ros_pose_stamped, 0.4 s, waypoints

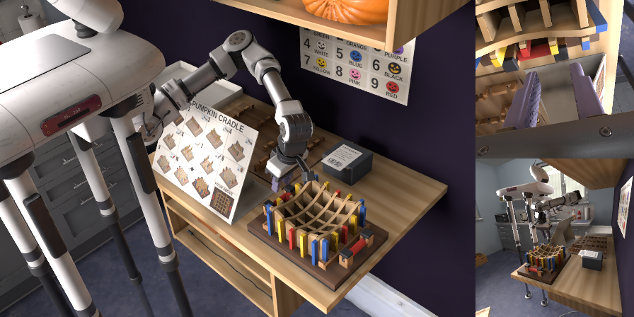R 393 -381 173, 2 29 -96, -100 6 0, 32. Base. Camera -325 -1027 1034, 52 59 -62, 68 -72 -11
pose: {position: {x: 0.3927, y: -0.3815, z: 0.1734}, orientation: {x: -0.677, y: 0.721, z: 0.101, w: 0.106}}
gripper: {position: 0.0319}
base: {forward: 0.0000, left: 0.0000, turn_left: 0.000}

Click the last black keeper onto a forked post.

pose: {position: {x: 0.4161, y: -0.4468, z: 0.2301}, orientation: {x: -0.684, y: 0.729, z: 0.029, w: 0.029}}
